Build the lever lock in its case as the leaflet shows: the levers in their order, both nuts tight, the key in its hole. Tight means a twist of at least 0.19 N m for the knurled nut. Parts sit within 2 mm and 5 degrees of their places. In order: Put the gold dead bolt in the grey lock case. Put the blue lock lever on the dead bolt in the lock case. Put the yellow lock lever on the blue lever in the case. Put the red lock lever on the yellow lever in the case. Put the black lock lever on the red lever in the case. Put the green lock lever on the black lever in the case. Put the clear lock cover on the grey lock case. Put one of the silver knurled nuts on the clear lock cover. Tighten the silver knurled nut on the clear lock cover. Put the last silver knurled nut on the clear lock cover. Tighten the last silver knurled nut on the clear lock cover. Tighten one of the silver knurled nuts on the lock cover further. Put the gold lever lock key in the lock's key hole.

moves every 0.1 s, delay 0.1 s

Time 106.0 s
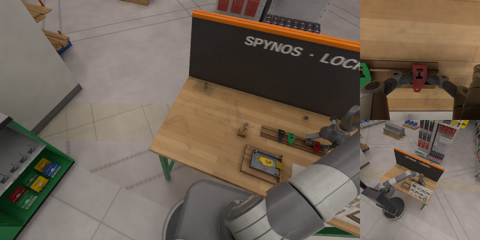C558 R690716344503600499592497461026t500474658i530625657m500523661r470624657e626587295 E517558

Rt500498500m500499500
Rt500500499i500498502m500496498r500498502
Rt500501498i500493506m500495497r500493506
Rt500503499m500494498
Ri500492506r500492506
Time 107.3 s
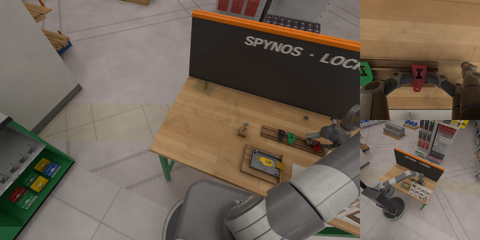C558 R689713344504600499592496461026t500473658i530604672m500522660r470602673e626584294 E517558

R483476504502507498500i500499500
R472476507504512497500i500496502
R462478510506516496500
R455481512508520495500
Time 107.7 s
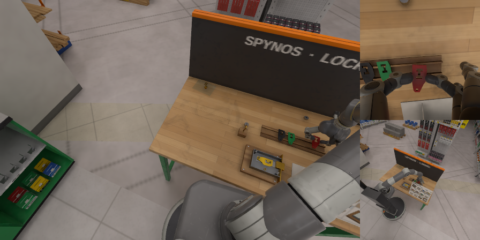C558 R678703347509599504583495445026t500473658i530602673m500522661r470601674e617569294 E517558

R450484513509522495500
R448485513509522496500
R448485513510522497500
R450487510510523498500
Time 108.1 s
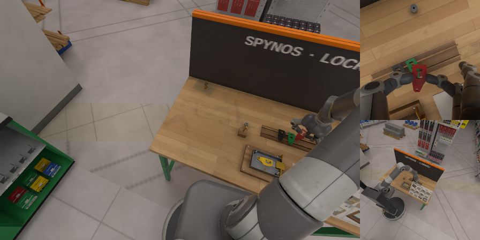C558 R656696353519597514560500420026t500473658i530601673m500522661r470601674e599552298 E517558

R452491503508523499500
R456496493505523501500
R460500482503524504500
R464504471501524506500
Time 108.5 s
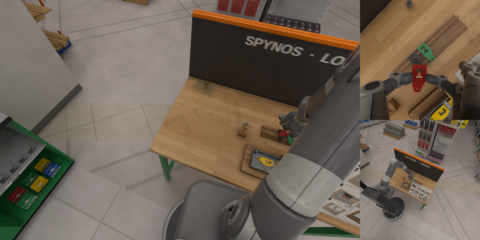C558 R636694350523596516527509404026t500473658i530601673m500522661r470601674e581544302 E517558

R467508463498524507500e482492500
R468511459496525507500e485495502
R468511458495526507500
R471512461495524506500
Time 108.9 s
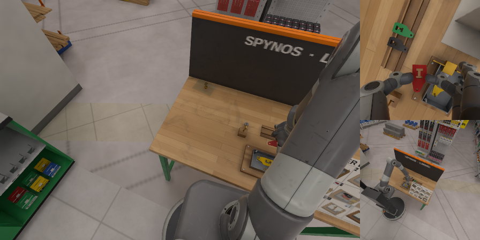C558 R622698333517598504488507401026t500473658i530601673m500522661r470601674e574542303 E517558

R475513466496520504500
R481514474496515503500
R488512483497510502500
R493510490498506501500
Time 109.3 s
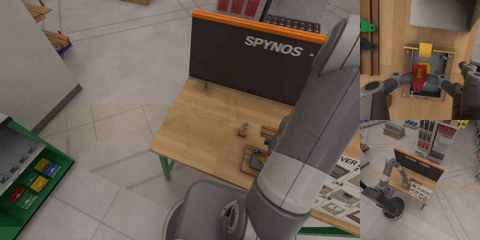C558 R613704321513599496464501407026t500473658i530601673m500522661r470601674e571543306 E517558

R497507496499502501500
R500504499
hold
R500500500500500500500
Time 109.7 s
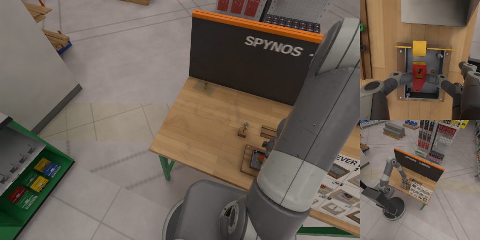C558 R612706320512599495462500408026t500473658i530601673m500522661r470601674e572545308 E517558

hold
hold
hold
R500501500
hold
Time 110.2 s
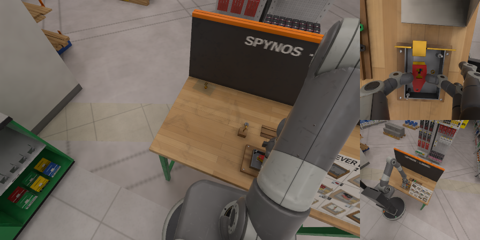C558 R612706320512599495462500408026t500473658i530601673m500522661r470601674e572545308 E517558

R500503500
R500504500
R500504500
R500504500
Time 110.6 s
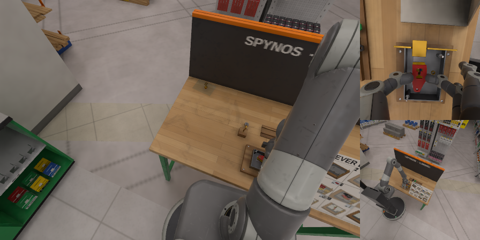C558 R612708320512599495462500408026t500473658i530601673m500522661r470601674e573546309 E517558

R500504500
hold
hold
R500500500
hold
